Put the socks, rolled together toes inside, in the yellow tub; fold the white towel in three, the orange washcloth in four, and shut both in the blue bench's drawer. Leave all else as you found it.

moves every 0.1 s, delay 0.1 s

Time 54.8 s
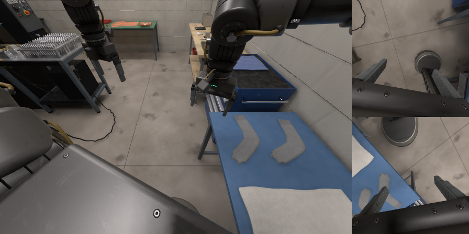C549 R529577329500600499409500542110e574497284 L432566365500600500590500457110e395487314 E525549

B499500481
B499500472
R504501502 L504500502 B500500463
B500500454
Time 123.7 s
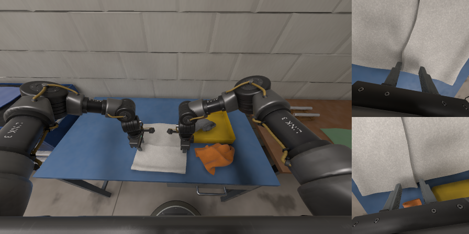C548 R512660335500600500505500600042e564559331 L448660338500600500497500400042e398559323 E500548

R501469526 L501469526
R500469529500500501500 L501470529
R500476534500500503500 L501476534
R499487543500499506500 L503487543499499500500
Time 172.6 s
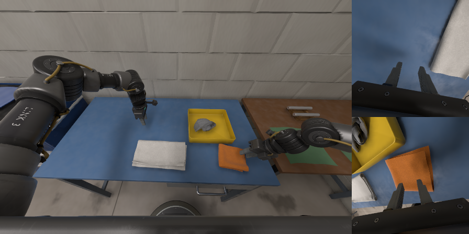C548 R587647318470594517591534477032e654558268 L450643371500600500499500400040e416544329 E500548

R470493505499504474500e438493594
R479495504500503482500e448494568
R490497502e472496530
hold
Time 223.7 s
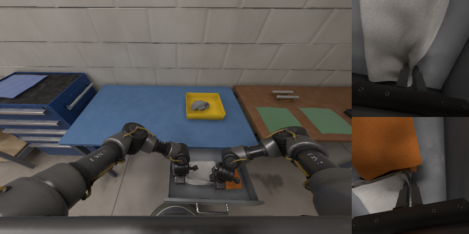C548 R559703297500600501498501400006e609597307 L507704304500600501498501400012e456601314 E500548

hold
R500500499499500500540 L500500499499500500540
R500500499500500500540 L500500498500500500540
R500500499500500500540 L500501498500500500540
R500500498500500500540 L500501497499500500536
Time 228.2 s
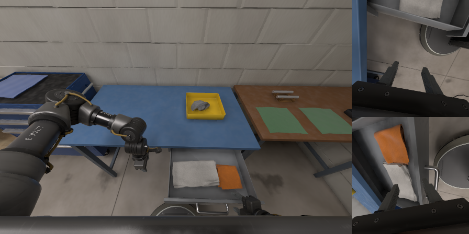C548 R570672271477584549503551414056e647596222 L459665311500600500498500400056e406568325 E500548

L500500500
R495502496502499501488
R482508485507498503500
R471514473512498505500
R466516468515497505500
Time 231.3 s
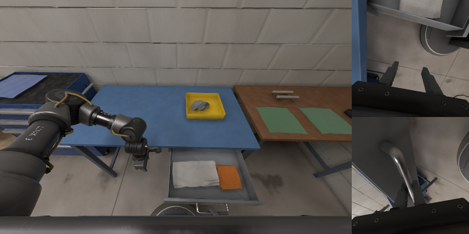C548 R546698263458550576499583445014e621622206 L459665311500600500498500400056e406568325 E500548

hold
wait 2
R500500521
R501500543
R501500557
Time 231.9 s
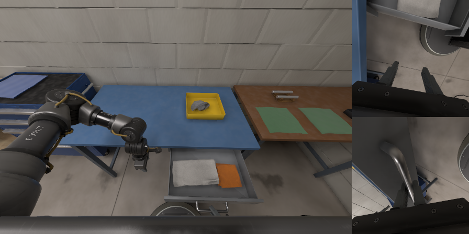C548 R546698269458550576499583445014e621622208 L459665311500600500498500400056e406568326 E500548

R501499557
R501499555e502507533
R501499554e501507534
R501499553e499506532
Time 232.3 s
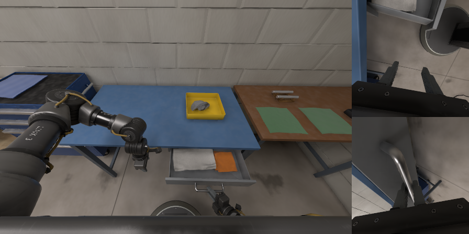C548 R547698291458550576499583444014e623625221 L459665311500600500498500400056e406568325 E500548

R501499553
R501499553
R501499553
R501499550
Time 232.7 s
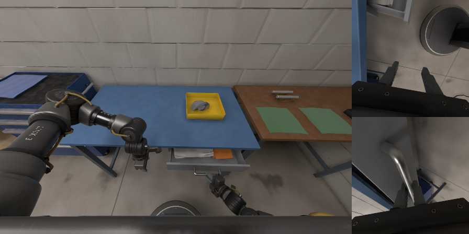C548 R547698313458550576499583444014e622627234 L459665311500600500498500400056e406568325 E500548

R501498546
R501498534
R500498524
R500498515
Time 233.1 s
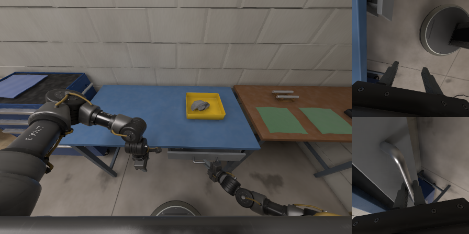C548 R548698330458550576499583444014e619628245 L459665311500600500498500400056e406568325 E500548

R500498513
R500498514
R500498514
R500498510
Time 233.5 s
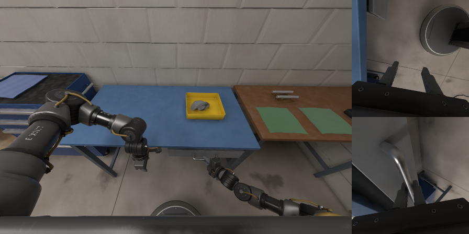C548 R548698335458550575499583444014e618629249 L459665311500600500498500400056e406568325 E500548

hold
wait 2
R500498506501501500534
R500498505
R500498504
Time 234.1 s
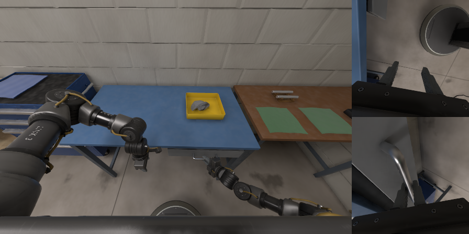C548 R548698335458550575499583444014e618629250 L459665311500600500498500400056e406568325 E500548

R500501497
R500498491
R500493486
R500488480
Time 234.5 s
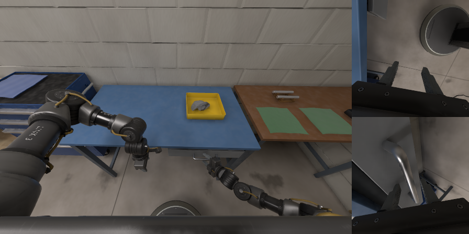C548 R548697335458550576498583445048e618629249 L459665311500600500498500400056e406568325 E500548

R500484474e514492486
R499478470
R499473468
R499467466
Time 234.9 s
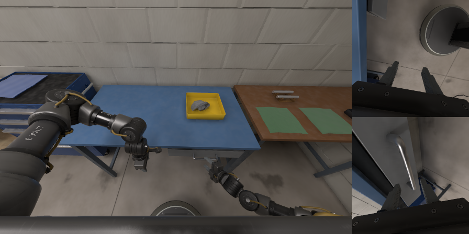C548 R548690324458550576498583445048e624625243 L459665311500600500498500400056e406568325 E500548

R499466467
R499477479
R499492493
hold
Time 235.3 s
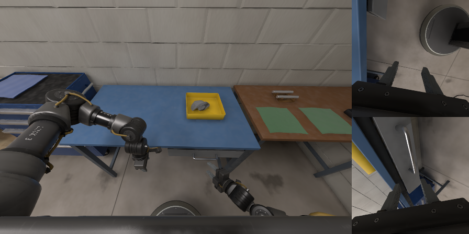C548 R548678312458550576498583444048e630620235 L459665311500600500498500400056e406568325 E500548

hold
R500500500
hold
hold
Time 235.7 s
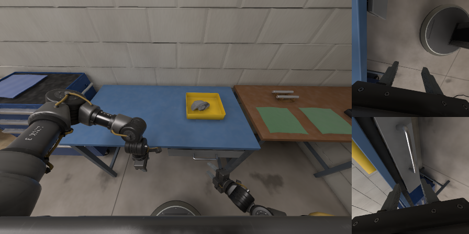C548 R547678312458550576498583445048e630620234 L459665311500600500498500400056e406568325 E500548

hold
hold
hold
hold
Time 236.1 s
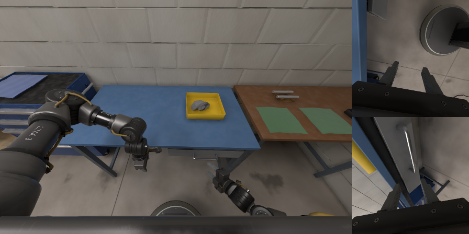C548 R547678312458550576498583445048e630620234 L459665311500600500498500400056e406568325 E500548

hold
hold
hold
hold
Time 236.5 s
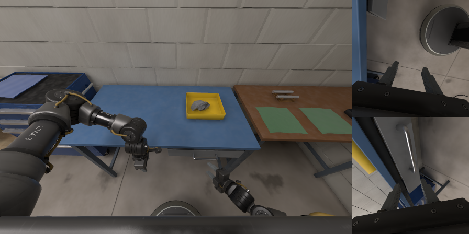C548 R547678312458550576498583445048e630620234 L459665311500600500498500400056e406568325 E500548

hold
hold
hold
hold
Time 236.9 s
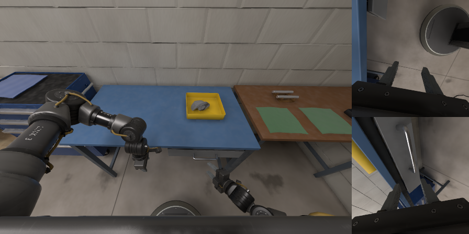C548 R547678312458550576498583445048e630620234 L459665311500600500498500400056e406568325 E500548

done
